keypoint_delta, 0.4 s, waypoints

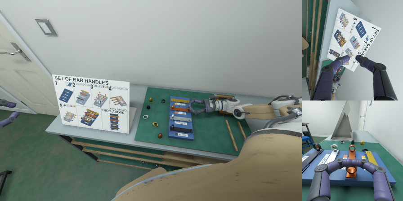R 225 529 418, -97 21 14, 15 -1 99, 0, tips 0 -8 127, 0 3 128. L -439 281 205, 22 67 71, -34 -64 69, 14, tips 0 16 146, 0 -15 147. Base. Head -26 49. Camera 1410, 0 75 66, 100 0 0

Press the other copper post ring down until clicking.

R501491500498500480504500521t500485503i500519503 L502499502501504497498498503t500500500i500500500 B500500500
